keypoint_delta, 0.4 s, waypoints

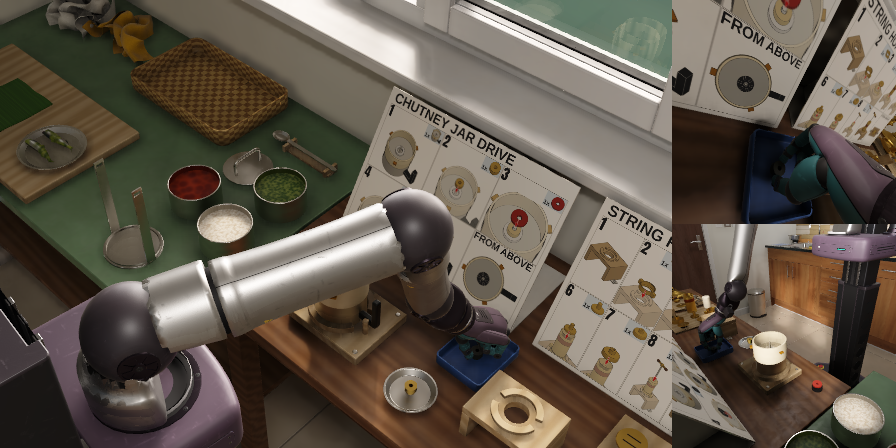R 246 1287 974, 0 100 0, 95 0 31, 8, tips 15 31 124, 16 63 125, 6 44 65, -10 42 58, -21 41 52. Base. Camera 1313, 0 71 71, 100 0 0

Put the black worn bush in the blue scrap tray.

R501501500487501497511501505t500490500i499510500m500500502r500498503l500499503 B500500500
